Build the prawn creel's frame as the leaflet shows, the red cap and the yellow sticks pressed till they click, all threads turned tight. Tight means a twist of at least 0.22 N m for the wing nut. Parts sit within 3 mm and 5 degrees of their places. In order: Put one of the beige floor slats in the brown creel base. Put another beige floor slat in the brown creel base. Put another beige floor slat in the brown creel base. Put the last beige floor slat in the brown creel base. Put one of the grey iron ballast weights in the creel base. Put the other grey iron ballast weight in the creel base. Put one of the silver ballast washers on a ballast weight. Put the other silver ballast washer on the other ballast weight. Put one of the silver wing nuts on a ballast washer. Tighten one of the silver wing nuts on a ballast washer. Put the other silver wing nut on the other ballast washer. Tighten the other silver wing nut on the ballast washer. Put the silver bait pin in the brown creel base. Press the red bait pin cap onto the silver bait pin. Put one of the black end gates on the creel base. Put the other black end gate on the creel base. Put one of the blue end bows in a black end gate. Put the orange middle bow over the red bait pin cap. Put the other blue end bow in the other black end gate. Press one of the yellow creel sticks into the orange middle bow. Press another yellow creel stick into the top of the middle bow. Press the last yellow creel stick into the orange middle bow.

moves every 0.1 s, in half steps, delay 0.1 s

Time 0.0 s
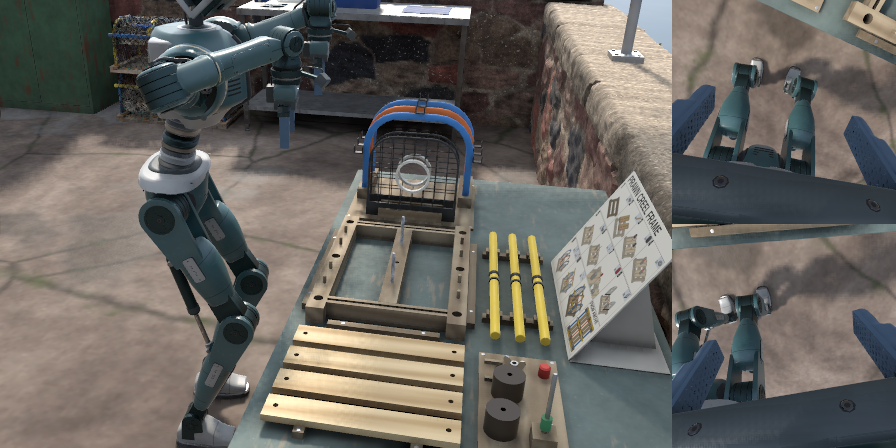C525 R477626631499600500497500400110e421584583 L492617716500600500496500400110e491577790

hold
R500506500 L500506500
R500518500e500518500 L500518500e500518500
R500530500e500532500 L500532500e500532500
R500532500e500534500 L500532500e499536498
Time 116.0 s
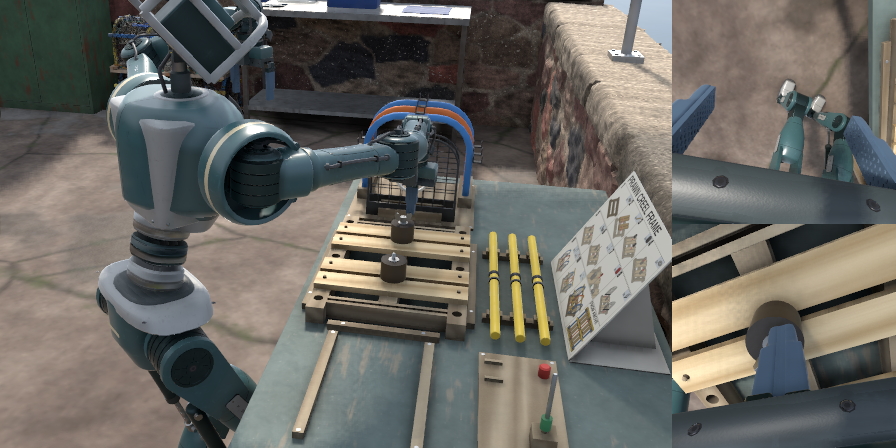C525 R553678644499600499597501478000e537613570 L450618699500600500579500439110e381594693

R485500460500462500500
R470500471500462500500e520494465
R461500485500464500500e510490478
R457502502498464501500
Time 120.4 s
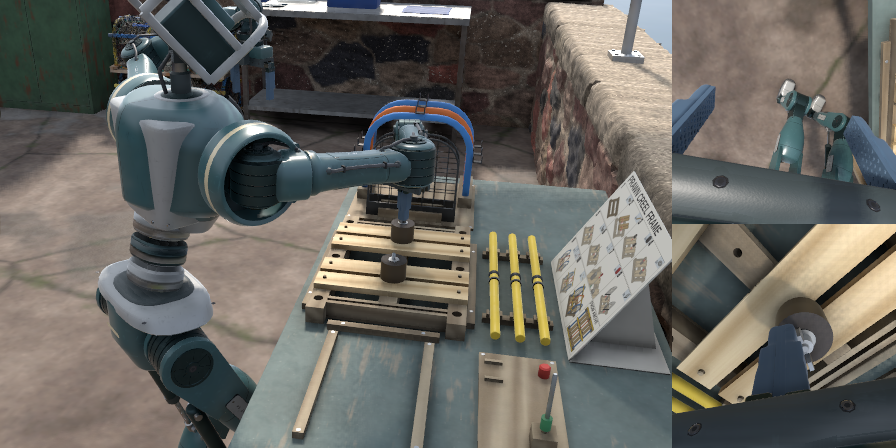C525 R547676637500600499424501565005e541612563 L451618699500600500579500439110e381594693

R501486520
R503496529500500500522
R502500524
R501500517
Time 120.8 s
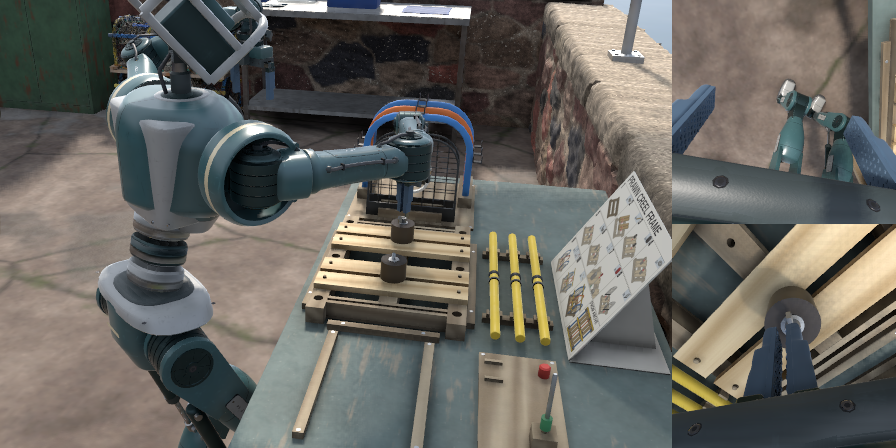C525 R547674641500600499424501565006e539612568 L450618699500600500579500439110e381594693

Re495494510
hold
hold
hold
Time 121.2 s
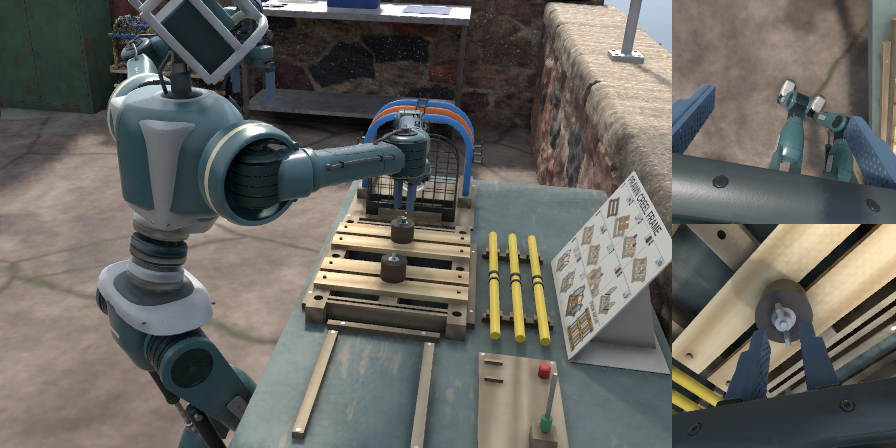C525 R547674643500600499424501565028e538611569 L450618699500600500579500439110e381594693

hold
hold
R500510500
R502520499
R503530500
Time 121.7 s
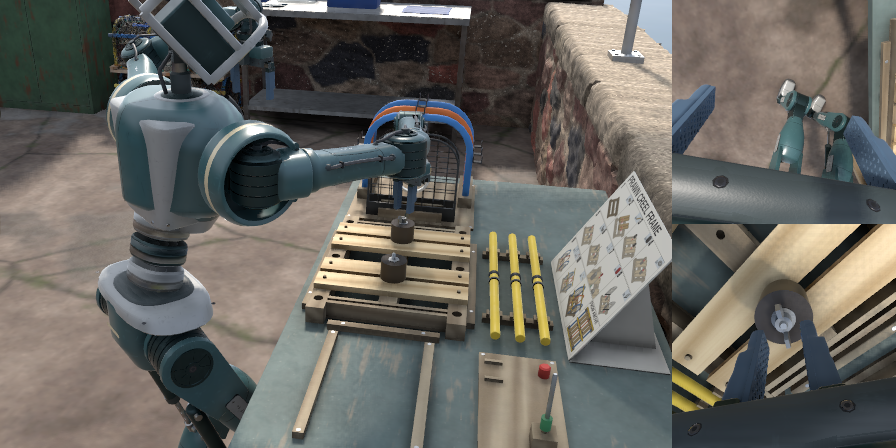C525 R547676642500600499424501565028e538612569 L450618699500600500579500439110e382594693

R501530502
R498526501
R500518500
hold
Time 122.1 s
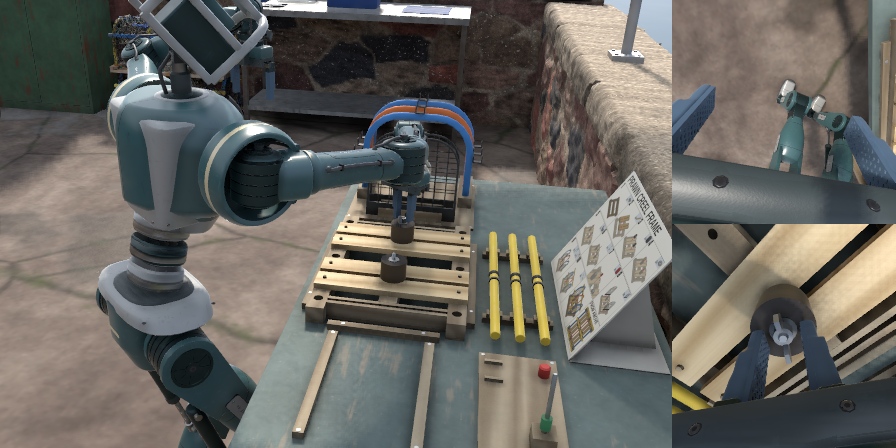C525 R547681643500600499424501565028e537615569 L450618699500600500579500439110e382594693

hold
R500500500501500502472
hold
hold
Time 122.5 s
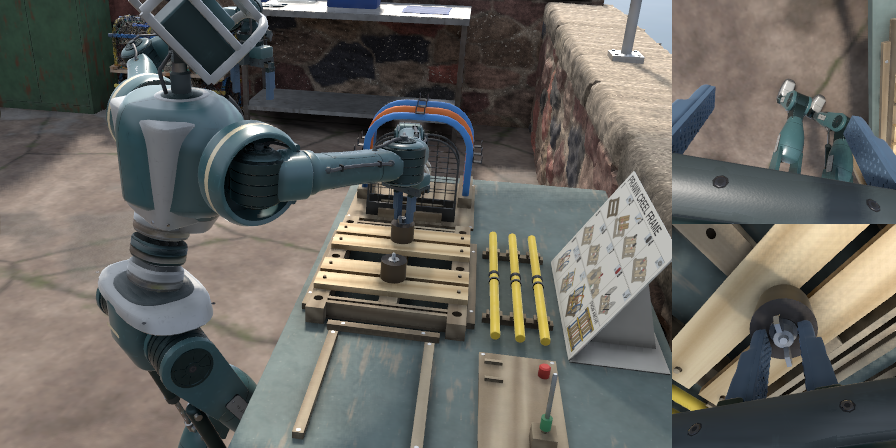C525 R548682643499600500424500565016e537615569 L450618699500600500579500439110e382594693

hold
R500500500500504500500
R500500500500524500500
R500500500499548498500
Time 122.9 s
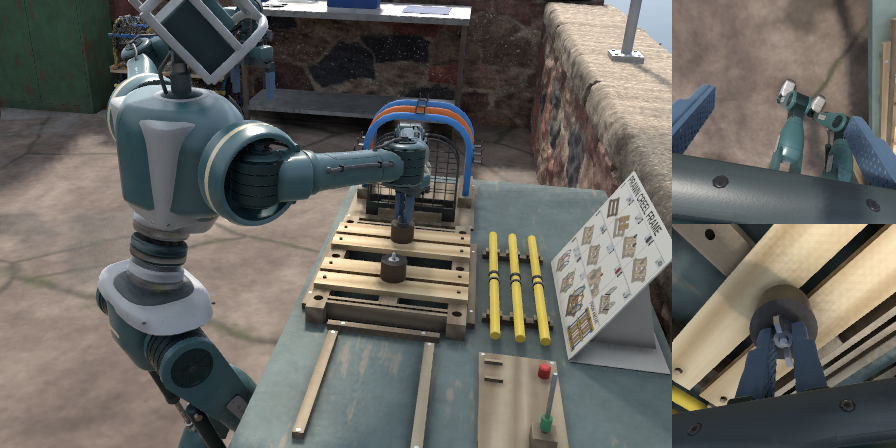C525 R548682643499600500429500571015e538615569 L450618699500600500579500439110e382594693

R500500500499574498500e499496498
R500500500500594500500
R500500500500604500500
R500500500500604500500e501496502
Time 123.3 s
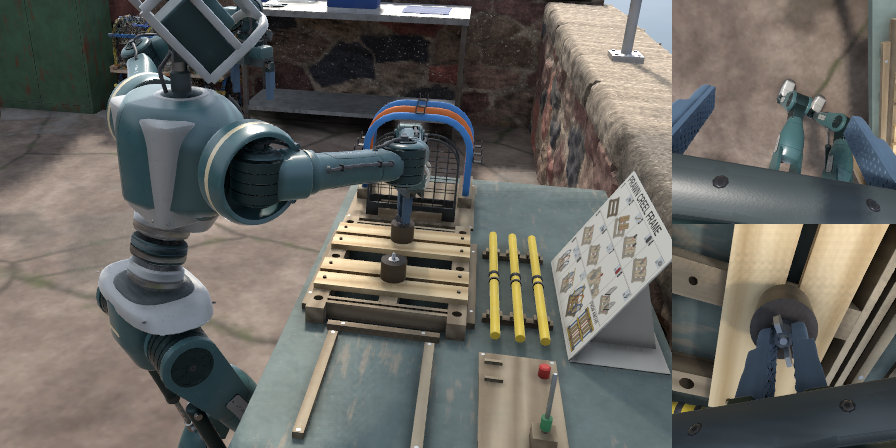C525 R548682642500600500486500599015e538616569 L450618699500600500579500439110e381594693

R498500501500604500500
R498500501500606500500
R498500501500606500500
R500500503500606500500e498496504
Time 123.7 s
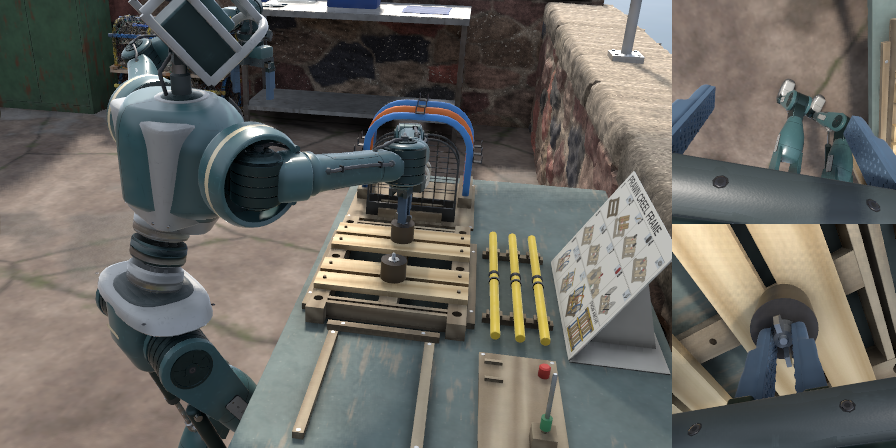C525 R548682642500600500559500581015e538615569 L451618699500600500579500439110e382594693

R500500503500606500500
R501500502500604500500
R501500502500586500500
R501500502500564500500
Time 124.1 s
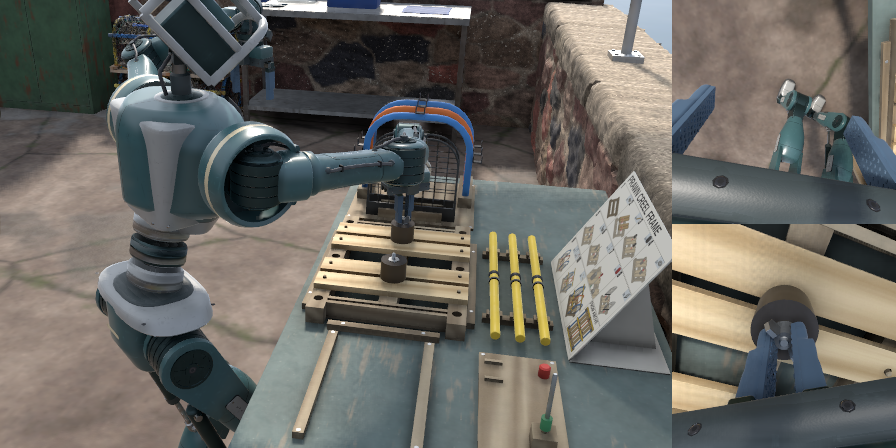C525 R547682642500600499597500523014e538615569 L450618699500600500579500439110e382594693

R501500502500538500500
hold
hold
R501500502500504500518
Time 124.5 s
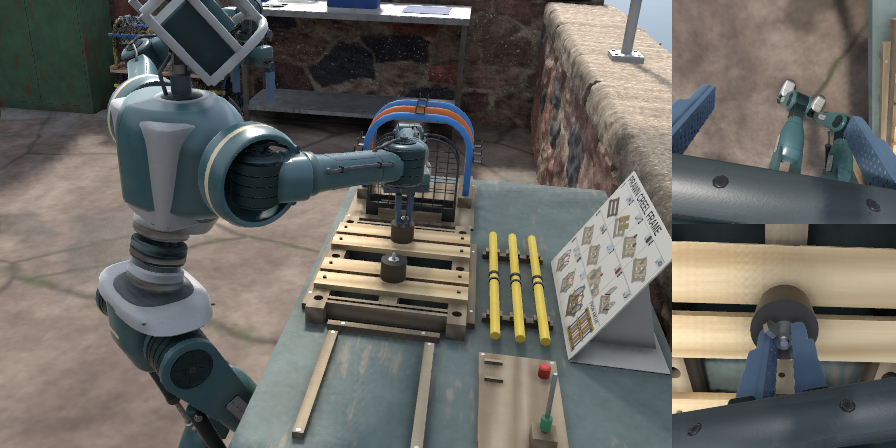C525 R547682642500600499600500507014e537616569 L450618699500600500579500439110e382594693

hold
hold
hold
R500498500
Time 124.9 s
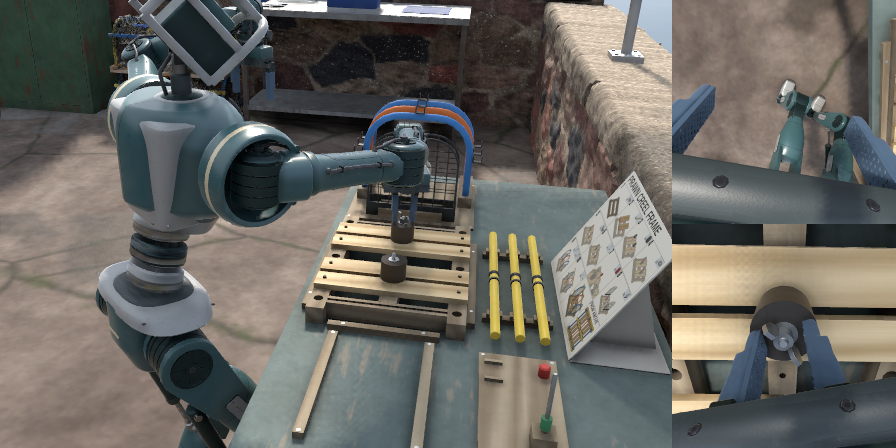C525 R547682643500600499600500506032e537616569 L450618699500600500579500439110e382594693

R500488500
R500472497e505478496
R500454494
R502446487502502499500
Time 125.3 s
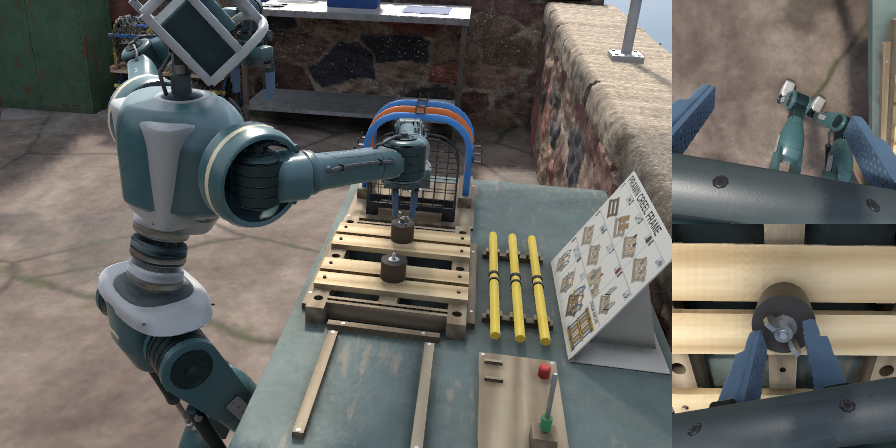C525 R548676642500600499600500506032e538612568 L450618699500600500579500439110e382594693

R509458464501508502500
R514478436500512500500
R518492414500516500500
R521498401500520500500e535492399
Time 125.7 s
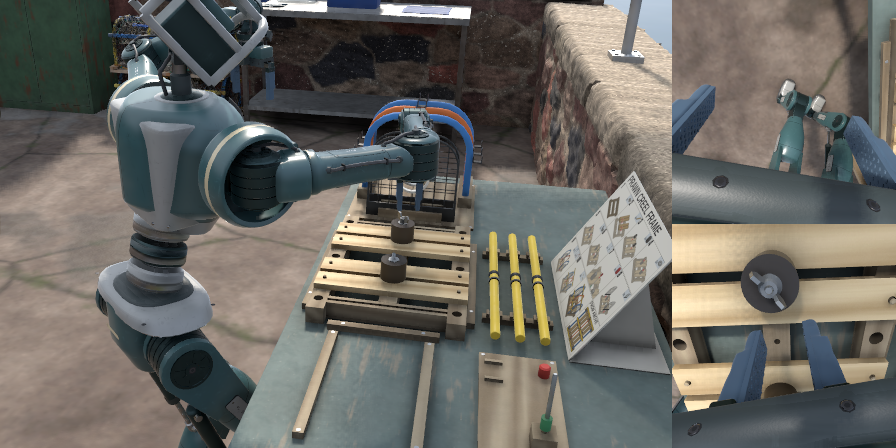C525 R550670630500600500600500497032e545609555 L451618699500600500579500439110e382594693

R524502396498522501500e528494397
R524502396498520501497e518496398
R523504394498520501500e511498396
R524500396500522500500e504496397
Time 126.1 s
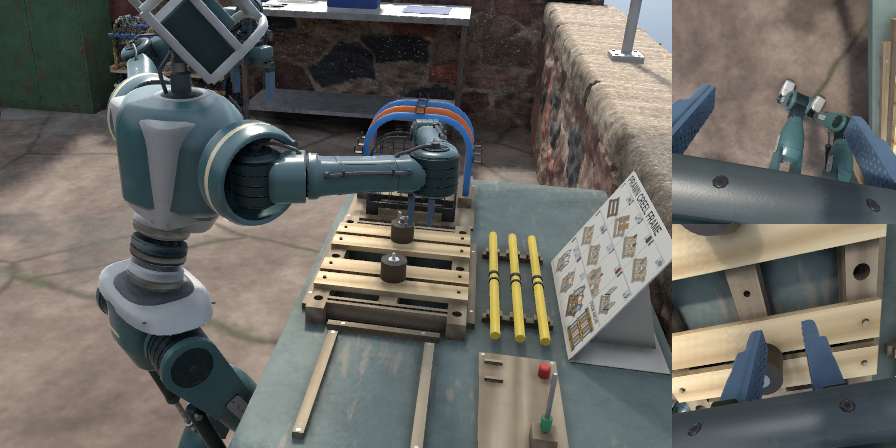C525 R555670607500600500598500482029e549608533 L450618699500600500579500439110e381594693

R523500394500522500500e497498398
R523500394498520501500e490498401
R524502396498520501500
R524502396500520500500
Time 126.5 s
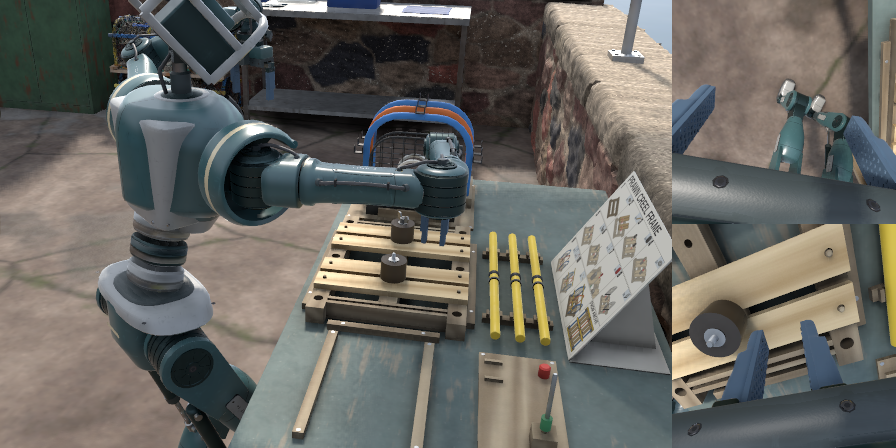C525 R560670585500600500594500466029e547607511 L450618699500600500579500439110e381594693

R523500394500520500500
R523500394500522500500
R524500396498522501500
R524502396498520501497
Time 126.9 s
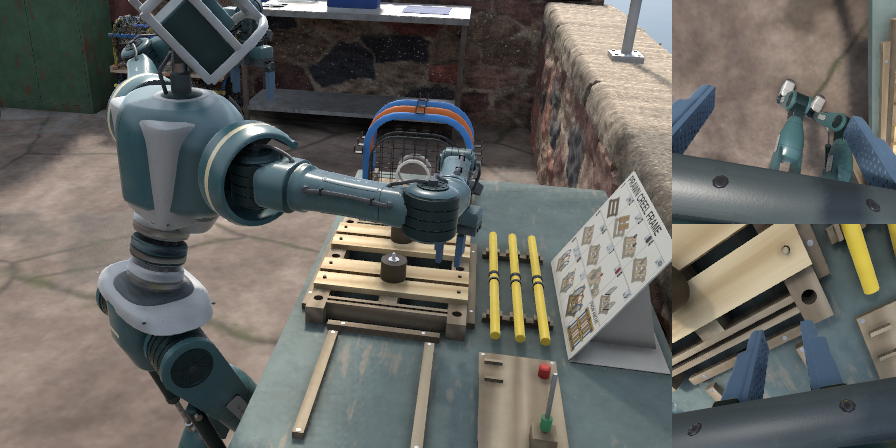C525 R565670562500600500588500452029e540608491 L450618699500600500579500439110e382594693

R524502396500520500500
R524502396500520500500
R521500395500520500500
R523500394500522500500
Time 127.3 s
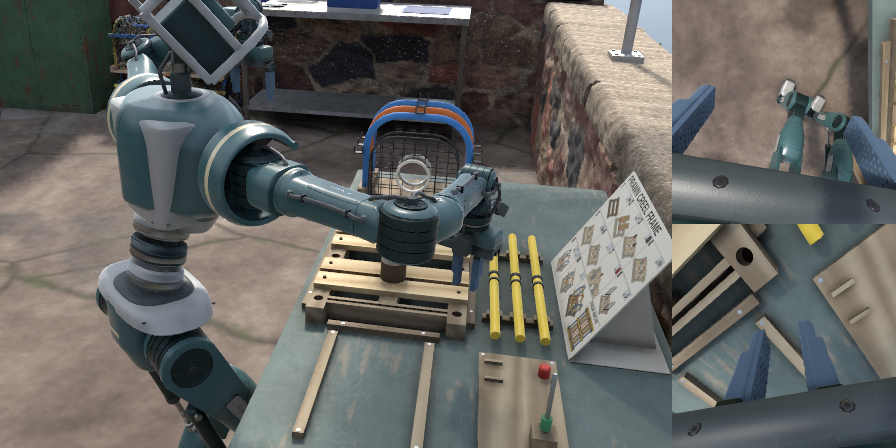C525 R570671539500600501579501439026e529609476 L450618699500600500579500439110e381594693

R524500396499522498500
R524502396497520500500
R524502396498520501500
R523500397500520500497
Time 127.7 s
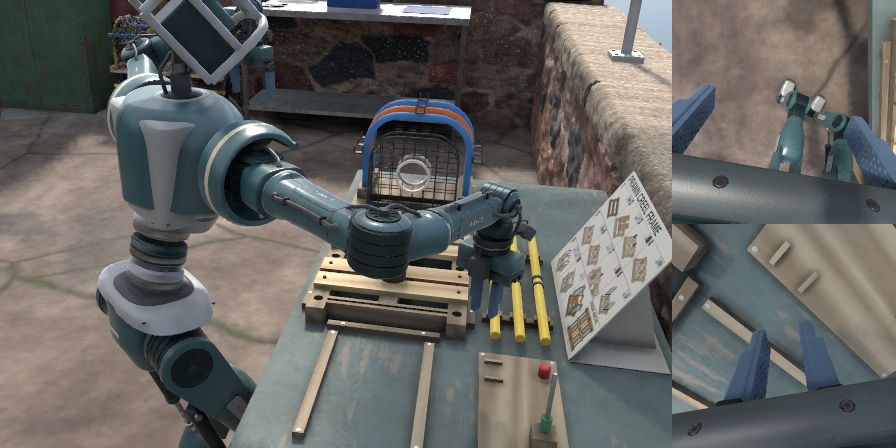C525 R575671516500600500569500428026e519608467 L450618699500600500579500439110e381594693

R523500397500522500500e462504474
R521500395500522500500e469506479 Le501504502
R523500394500520500500e474506485
R524500396499520498500
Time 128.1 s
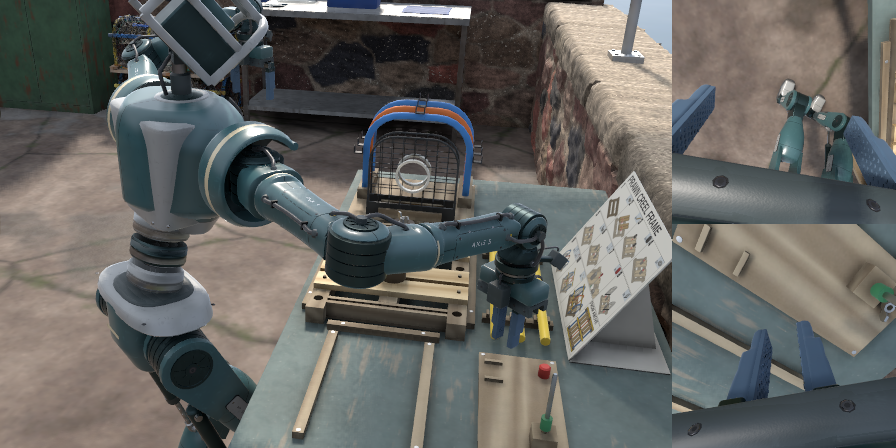C525 R580671494500600501557501418023e512609462 L451618699500600500579500439110e382594693

R524502396499522498500
R524502396500520500500
R522504400500520500500
R520508412499518498500
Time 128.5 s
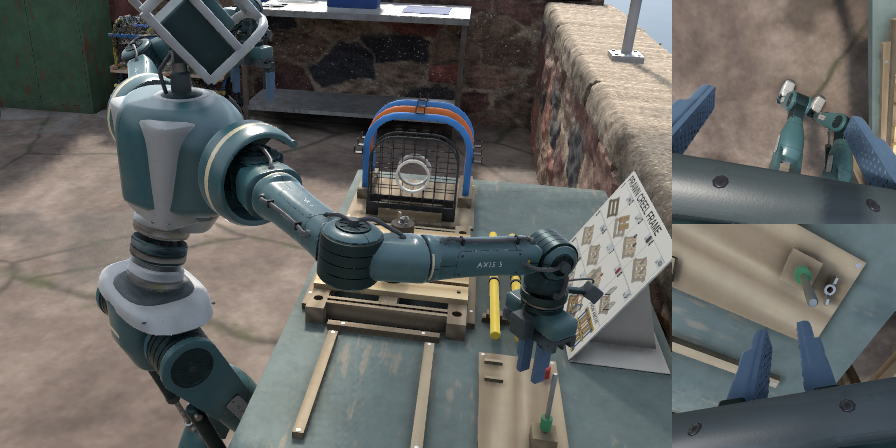C525 R585671471500600501543501410023e511609462 L450618699500600500579500439110e382594693

R515526435499514498500
R511548457498508501500
R506556479498504501500
R503554495
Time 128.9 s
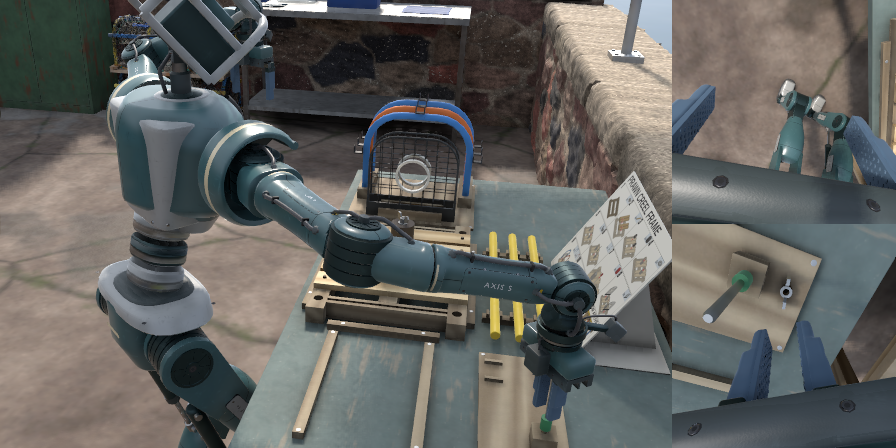C525 R587680461499600500537500407023e514609464 L451618699500600500579500439110e382594693

R500540500
R500524500
hold
hold
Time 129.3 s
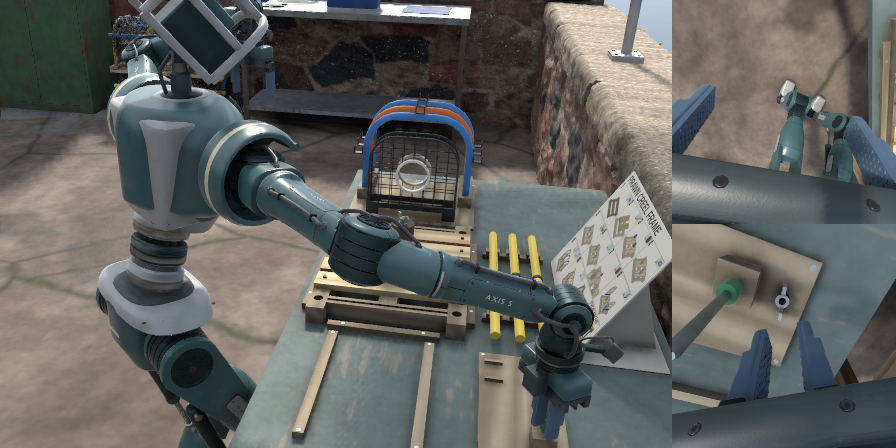C525 R587686461500600500537500407023e515609465 L450618699500600500579500439110e382594693

R501500502
hold
R500502500
R498510501
R498524501
R501542502
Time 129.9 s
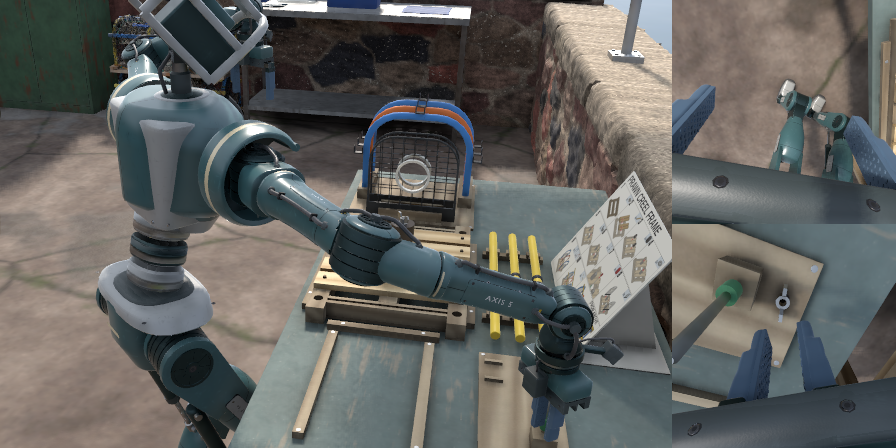C525 R587687461500600500537500407023e516609465 L450618699500600500579500439110e382594693

R503554500
R501552502
R500544500
R500536500
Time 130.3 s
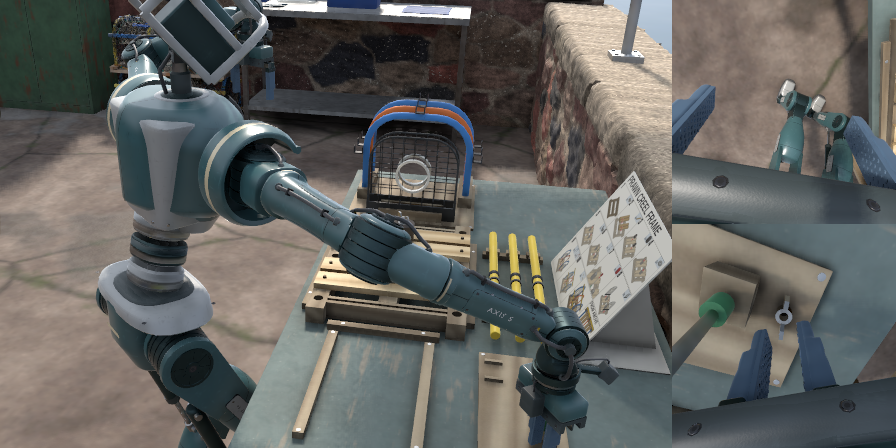C525 R588698461500600500537500407023e521610469 L451618699500600500579500439110e382594693

R500532500
R500526500
R502518499
hold
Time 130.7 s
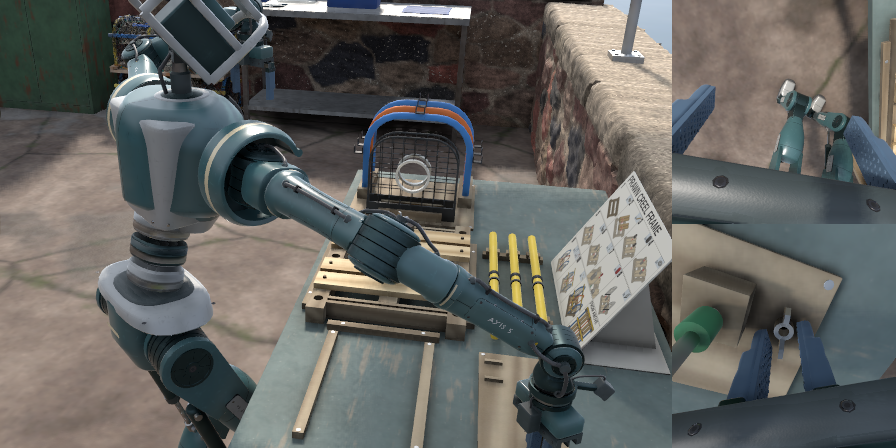C525 R588704461500600500537500407023e523612471 L451618699500600500579500439110e382594693

R500502500
hold
R500500500500500500477
hold
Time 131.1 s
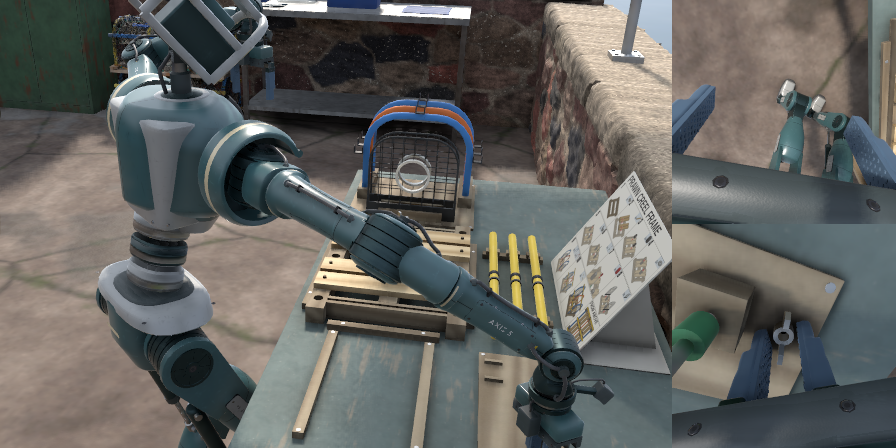C525 R588705461500600500537500407018e524612471 L450618699500600500579500439110e382594693

hold
hold
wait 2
R500486500
R500470500
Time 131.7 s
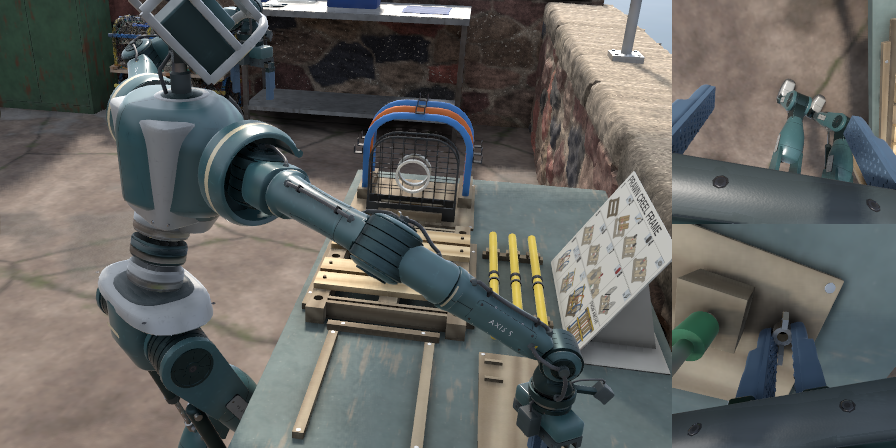C525 R588705461500600500537500407014e523611471 L450618699500600500579500439110e382594693

R498444501
R497422503
R495410510
R490414522e462498474
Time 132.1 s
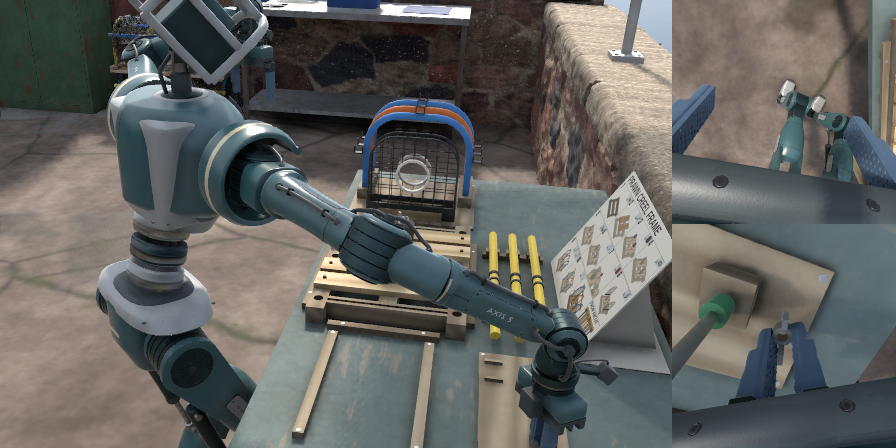C525 R587691462500600500537500407014e516609465 L450618699500600500579500439110e382594693

R479434549e464504476 Le499494498
R470458576
R465480592
R461494599
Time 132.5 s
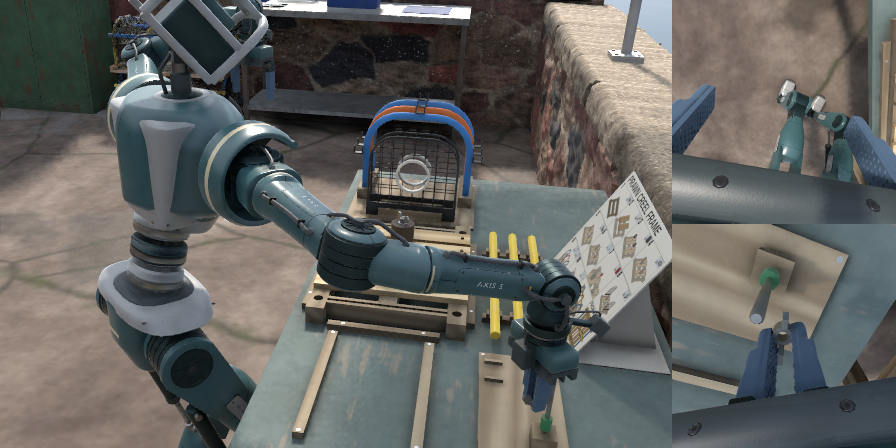C525 R583679474500600500537500407014e509609461 L450618699500600500579500439110e381594693

R460496602
R460496602
R460496602
R462496600
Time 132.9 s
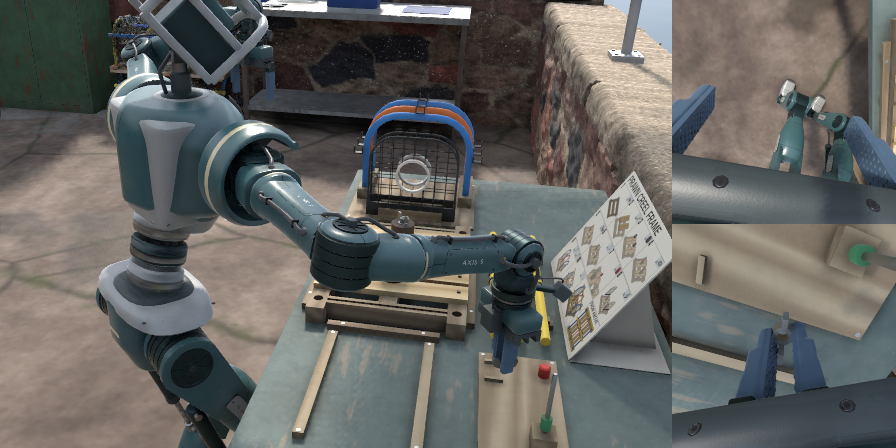C525 R574678496500600500537500407014e509608461 L450618699500600500579500439110e381594693

R462496600
R462496600
R460496602
R462494600
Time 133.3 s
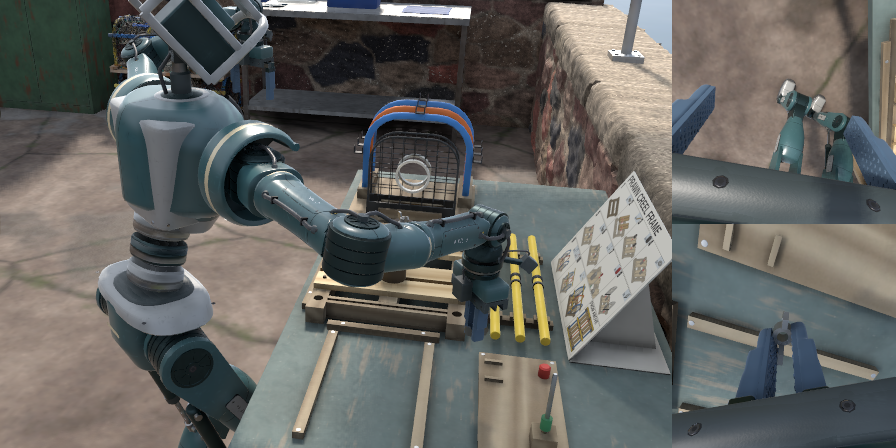C525 R566677517500600500537500407014e516608465 L450618699500600500579500439110e381594693

R462494600
R462496600
R460496602
R461496599e556496557 Le500502500
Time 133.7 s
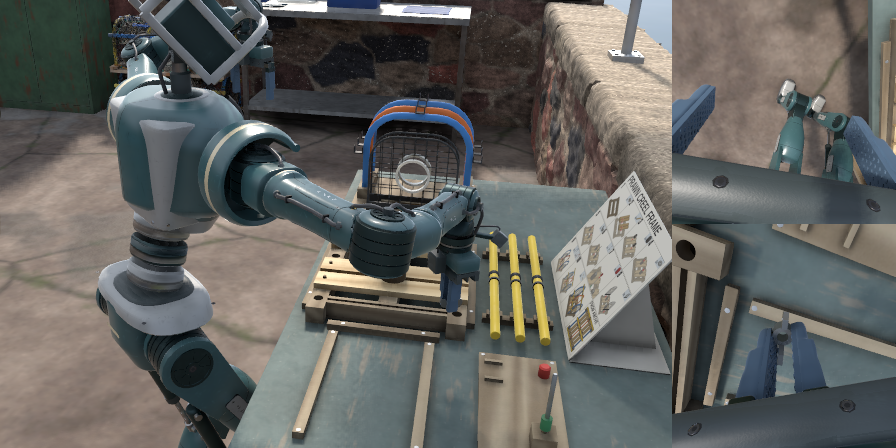C525 R558676539500600500537500407014e526609474 L450618699500600500579500439110e381594693

R461494599
R462492600
R460496602
R462496600
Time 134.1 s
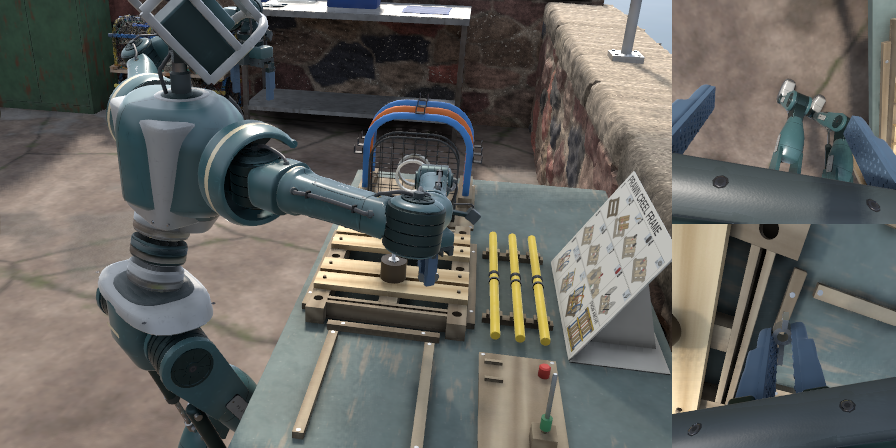C525 R549675561500600500537500407014e539608490 L450618699500600500579500439110e382594693

R463496599
R464496596e538496594
R466496587e528496589
R471496574e519498578
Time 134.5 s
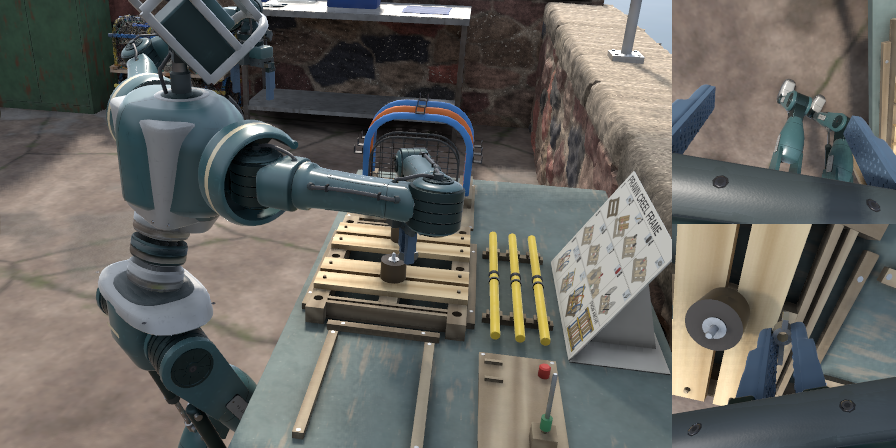C525 R541674582500600500537500407014e547608510 L451618699500600500579500439110e381594693

R477498556e511498559
R484502540
R492508522
R498514507
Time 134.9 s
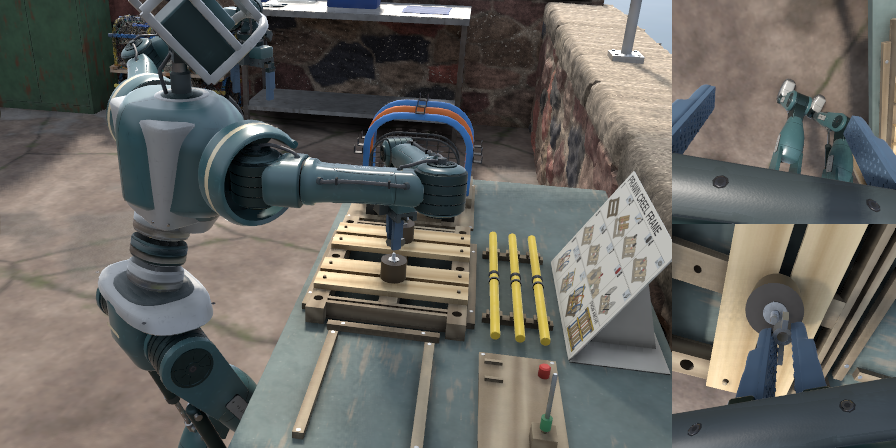C525 R537674593500600500537500407014e549608519 L450618699500600500579500439110e382594693

hold
hold
R500500500
hold
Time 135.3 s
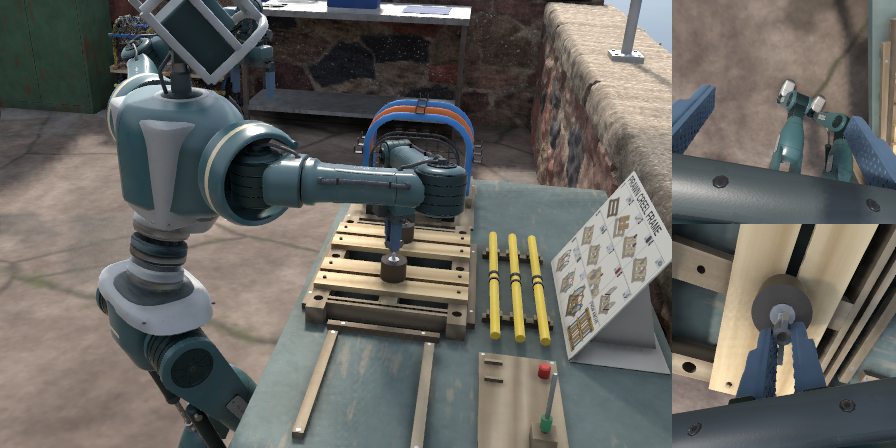C525 R537676593500600500537500407014e549609519 L450618699500600500579500439110e382594693

R500502500
R501506502
R501512502
R501512502
R501512502
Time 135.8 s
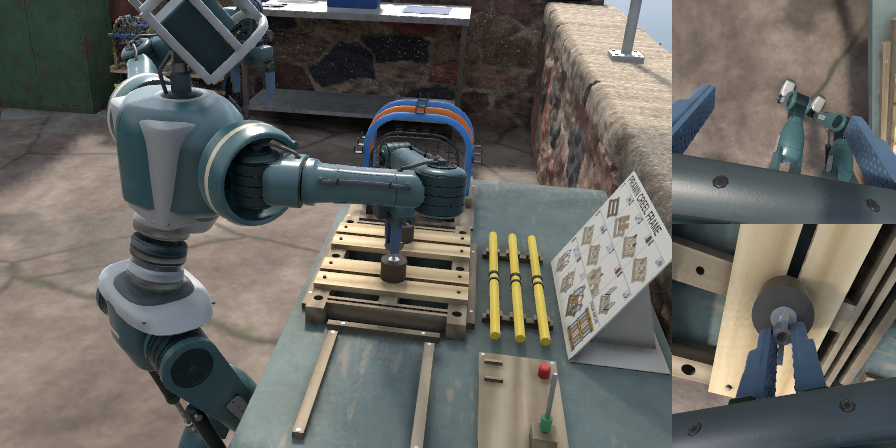C525 R537678593500600500537500407014e549610520 L450618699500600500579500439110e382594693

R500510500
R500512500
R500512500
R500510500
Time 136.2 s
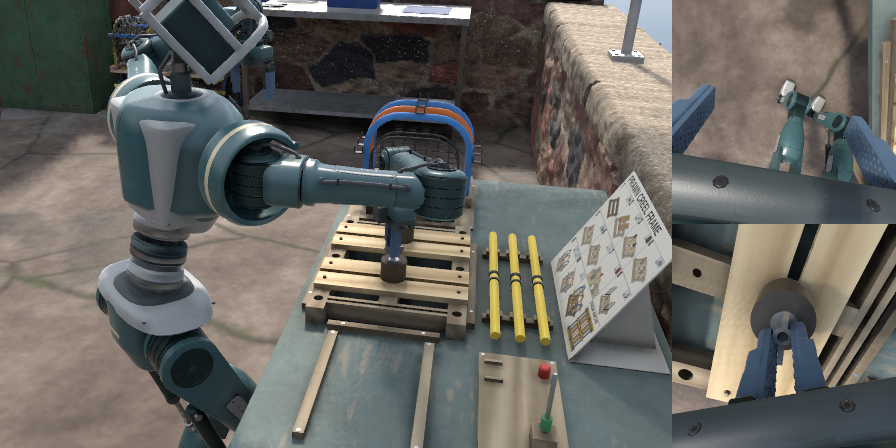C525 R537680593500600500537500407014e549611520 L450618699500600500579500439110e382594693

R500506500
hold
hold
R500504500500500500510
hold
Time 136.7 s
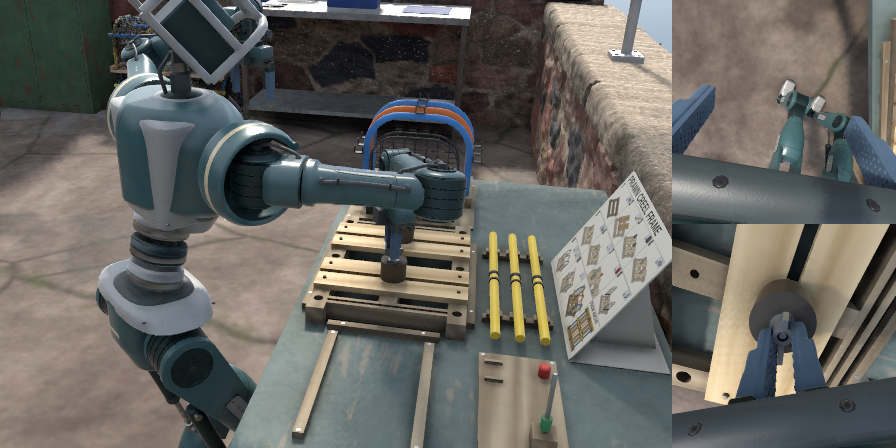C525 R537681593500600500537500407015e549611520 L450618699500600500579500439110e382594693

hold
hold
R500496500
R501488502
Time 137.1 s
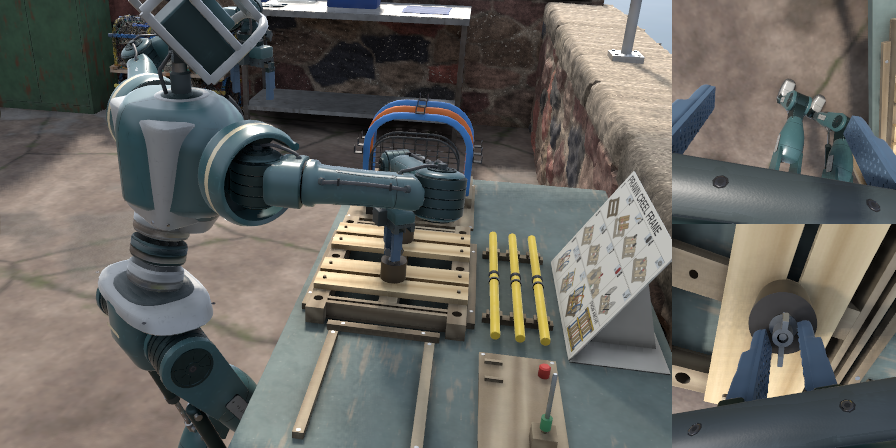C525 R537681593500600500537500407024e549611520 L450618699500600500579500439110e382594693

R501478502
R503470500
R503466503498500501486
R503476516
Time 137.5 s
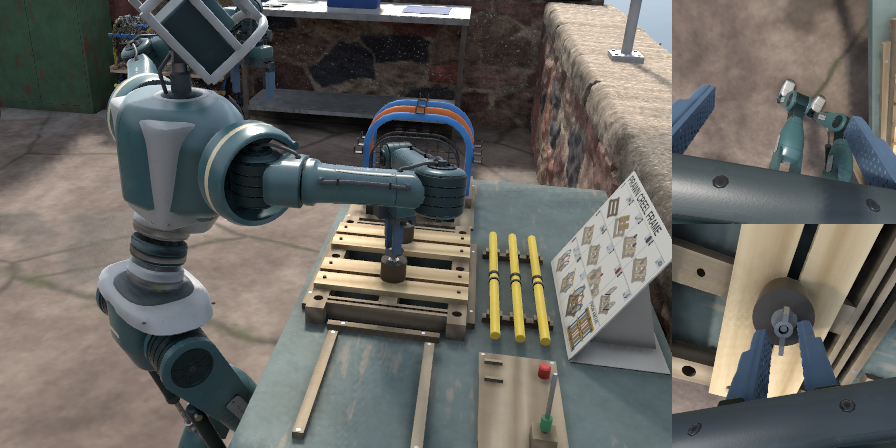C525 R538675594500600500537500407024e549609520 L450618699500600500579500439110e382594693

R502492527500500500476
R500506528
R499514524
R499518514
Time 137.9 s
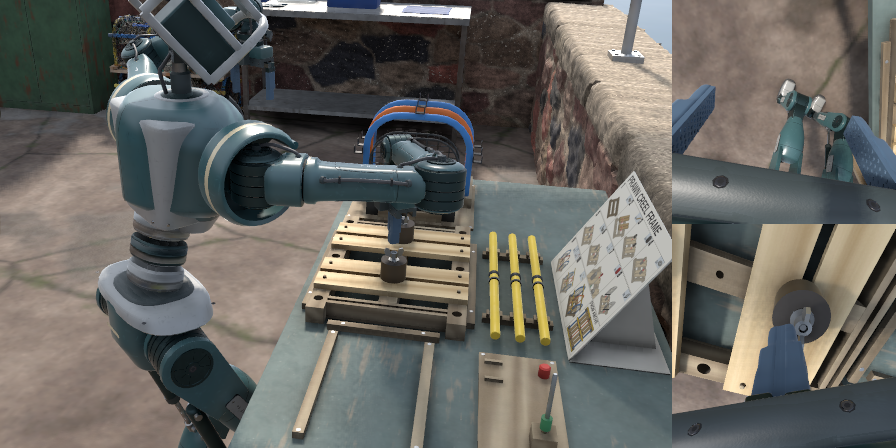C525 R538675599500600500537500407000e549609526 L450618699500600500579500439110e382594693

R503516503500496500500
R518508493500484500500
R534502484500470500500
R531500471500462500500e498494467
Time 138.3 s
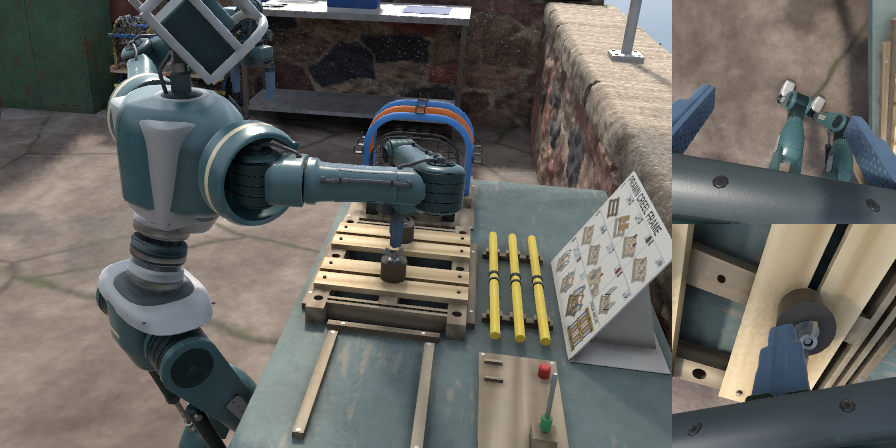C525 R541677598500600500547500412000e549610524 L450618699500600500579500439110e382594693

R519500460500462500500e498488460
R501500455500462500500
R484502456500462500500
R467502470500462500500
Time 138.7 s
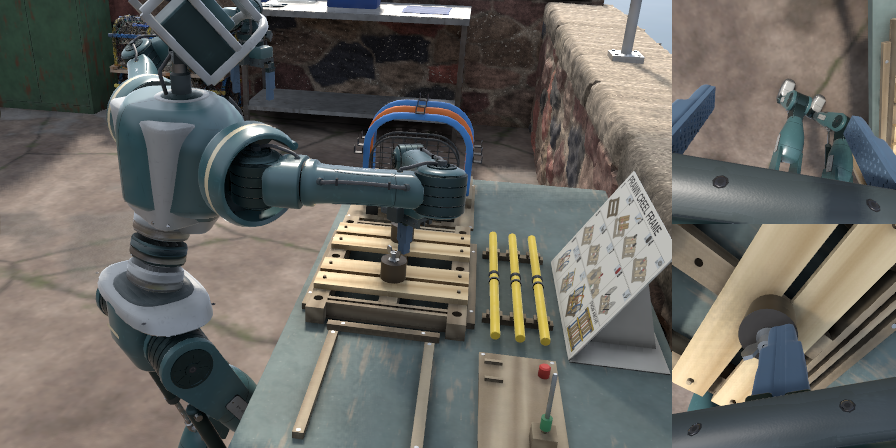C525 R542677590500600501570500429000e548609516 L451618699500600500579500439110e382594693

R456502485498460501500
R454500505497460500500
R460500524499462498500
R473500539500462500500
